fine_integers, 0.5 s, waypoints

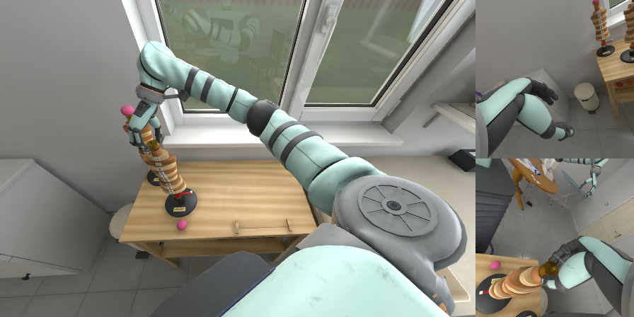R 499 -25 366, 0 0 -100, -38 93 0, 22, tips 12 23 104, 18 58 105, 4 58 105. L 220 501 406, 0 -21 -98, -100 -1 0, 51, tips 12 -7 104, 18 -71 105, 3 -71 105. Base. Head -33 45. Camera 91 -41 682, 55 -38 -74, -54 -84 3
49869,-2513,36645,-6003,30832,-77,2227,1241,2296,10428,1785,5805,10537,356,5761,10516,22034,50058,40608,21188,-21055,2221,5116,1239,-749,10442,1766,-7106,10525,295,-7145,10527,0,0,0,-5680,7904

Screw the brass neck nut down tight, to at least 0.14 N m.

49835,-2486,36594,9974,29804,-47,709,1378,3379,10128,1720,4968,10343,377,5382,10419,21977,50030,40629,21196,-21061,2218,5132,1248,-696,10438,1762,-7125,10525,299,-7164,10529,5,-11,5,-5678,7903
